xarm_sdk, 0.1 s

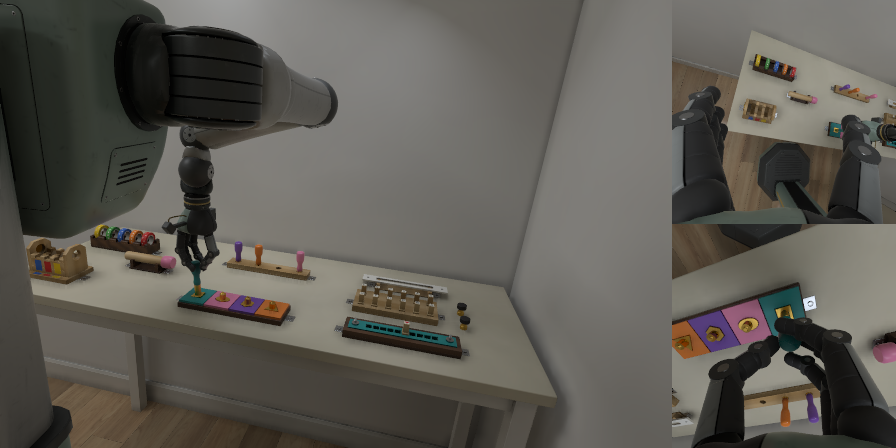R 440 -42 106, 1 0 -100, 31 95 0, 19, tips 0 -13 144, 23 0 141, 0 23 148, -23 6 144. L 432 384 439, 62 -18 -77, 2 -97 25, 126, tips 0 76 145, 23 -74 147, 0 -74 147, -23 -74 147. Base. Camera -411 -427 520, 95 6 -30, 9 -99 9
right.set_servo_cartesian([439.7, -42.5, 106.0, -180.0, 0.3, 162.2])
right.set_gripper_position(125)
right.move_thumb(0.0, -12.9, 143.6)
right.move_index(23.0, -0.1, 141.3)
right.move_middle(0.0, 23.5, 147.8)
right.move_ring(-23.0, 6.0, 143.9)
left.set_servo_cartesian([432.0, 383.5, 439.1, 162.1, -36.3, 12.0])
left.set_gripper_position(850)
left.move_thumb(0.0, 75.8, 144.9)
left.move_index(23.0, -74.1, 146.5)
left.move_middle(0.0, -74.1, 146.5)
left.move_ring(-23.0, -74.1, 146.5)
base.move(0.0, 0.0, 0.0)

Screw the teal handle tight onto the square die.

right.set_servo_cartesian([439.5, -42.4, 106.1, -180.0, 0.3, 162.2])
right.set_gripper_position(162)
right.move_thumb(0.0, -18.3, 143.1)
right.move_index(23.0, 8.9, 142.8)
right.move_middle(0.0, 26.5, 146.7)
right.move_ring(-23.0, 13.0, 144.5)
left.set_servo_cartesian([432.0, 383.4, 439.1, 162.2, -36.4, 12.0])
